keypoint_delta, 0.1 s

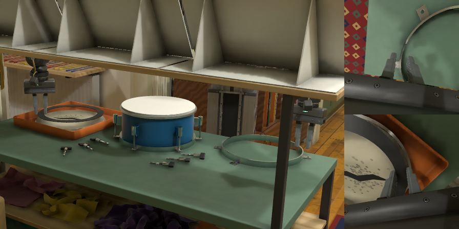R -482 512 1806, 0 100 0, -97 0 -25, 22. L 429 509 1489, -7 99 -12, -86 0 50, 24. Base. Camera 1386, 1 27 96, 100 -3 0

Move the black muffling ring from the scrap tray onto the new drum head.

R500491499479501495521501506 L500500500 B500500500
